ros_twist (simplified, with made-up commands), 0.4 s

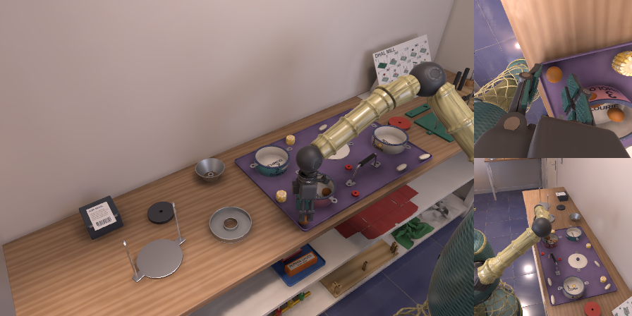R 623 184 66, -7 6 -100, 72 -69 -9, 50. Base. Camera 135 975 1087, 55 -53 -65, -71 -71 -3

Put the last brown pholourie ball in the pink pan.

twist: {linear: {x: 0.000, y: -0.003, z: -0.069}, angular: {x: 0.00, y: 0.00, z: 0.00}}
gripper: {position: 0.050}
cmd_vel: {linear: {x: 0.000, y: 0.000}, angular: {z: 0.000}}
